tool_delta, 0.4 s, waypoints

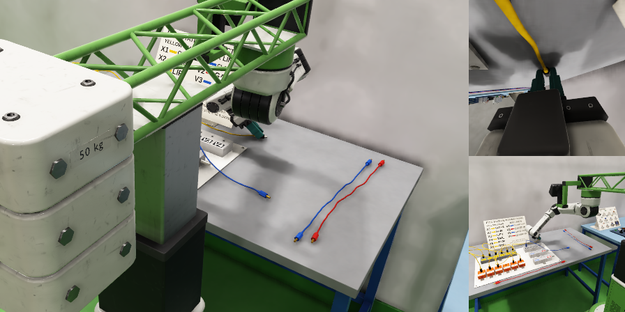R 171 938 1690, 70 72 0, 0 0 100, 15. Base. Camera 1813, 4 53 85, 100 -8 0

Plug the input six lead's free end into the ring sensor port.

R466517443506541510485 B500500500
